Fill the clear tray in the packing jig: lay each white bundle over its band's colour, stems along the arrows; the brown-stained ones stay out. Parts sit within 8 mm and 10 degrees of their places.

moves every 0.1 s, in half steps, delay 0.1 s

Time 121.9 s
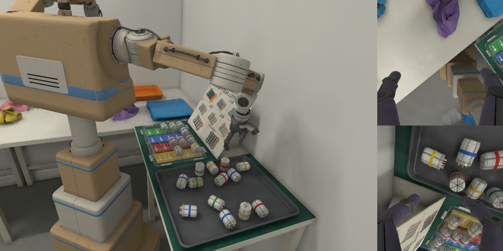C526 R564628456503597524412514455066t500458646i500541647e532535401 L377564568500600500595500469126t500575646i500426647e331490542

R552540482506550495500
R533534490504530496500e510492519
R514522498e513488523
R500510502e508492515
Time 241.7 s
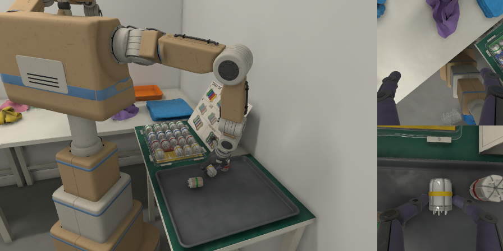C526 R534648443484590541593500536040t500472646i500528646e534529404 L377564568500600500595500469126t500575646i500426647e331489542

R498452500495476494500i500511500e488464479
R498444502491456489500
R498452504488440485500
R496472502488430481500
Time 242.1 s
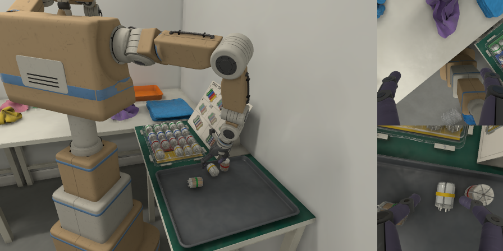C526 R534637444481593530579496561065t500458646i500540646e532522400 L377564568500600500595500469126t500575646i500426647e331489542

R496486504492426479500
R496492504494426479500
R496496502497426478500
R494496501499428478500
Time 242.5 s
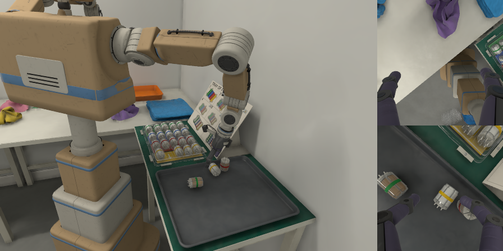C526 R534636444484597517539491592066t500458646i500541646e533521403 L377564568500600500595500469126t500575646i500426647e331489542

R494496501503430477500
R496498500506432479500
R496498500508442483500
R496498500509452487500e497500494
